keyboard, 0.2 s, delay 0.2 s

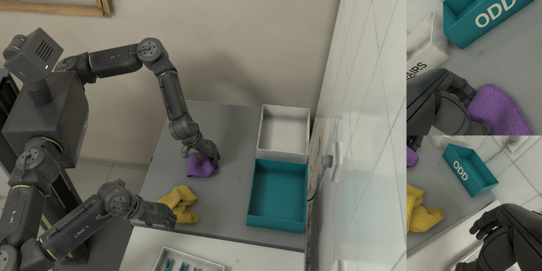R -190 1028 579, 0 100 0, 99 0 14, 44, tips 12 11 104, 18 67 105, 3 68 106, -10 68 102, -23 70 92. L -58 1130 865, -16 99 -1, -98 -16 -9, 28, tips 12 -18 104, 18 -59 106, 3 -59 105, -11 -58 102, -24 -59 92. Base. Camera 1160, -5 75 66, 100 6 0

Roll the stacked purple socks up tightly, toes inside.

L> a3 r2 i1 l6 x14 thumb 0 -2 0 index 0 3 0 middle 0 3 0 ring 0 3 0 little 0 3 0
